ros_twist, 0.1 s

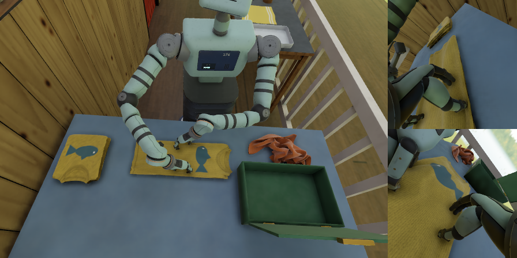R 541 -178 815, 0 0 -100, 9 100 0, 48, tips 12 9 105, 18 69 105, 3 69 105. L 410 -166 817, -1 0 -100, -29 96 0, 48, tips 13 -9 104, 18 -69 106, 3 -70 105. Base. Camera 863 -180 1697, -53 7 -85, 5 100 5

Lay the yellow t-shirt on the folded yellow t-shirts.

right_twist: {linear: {x: 0.002, y: 0.002, z: -0.004}, angular: {x: 0.00, y: 0.00, z: 0.00}}
right_gripper: {position: 0.048}
right_thumb: {thumb_x: 0.000, thumb_y: 0.000, thumb_z: 0.000}
right_index: {index_x: 0.000, index_y: 0.000, index_z: 0.000}
right_middle: {middle_x: 0.000, middle_y: 0.000, middle_z: 0.000}
left_twist: {linear: {x: 0.001, y: 0.000, z: -0.011}, angular: {x: 0.00, y: 0.00, z: 0.00}}
left_gripper: {position: 0.048}
left_thumb: {thumb_x: 0.000, thumb_y: 0.000, thumb_z: 0.000}
left_index: {index_x: 0.000, index_y: 0.000, index_z: 0.000}
left_middle: {middle_x: 0.000, middle_y: 0.000, middle_z: 0.000}
cmd_vel: {linear: {x: 0.000, y: 0.000}, angular: {z: 0.00}}
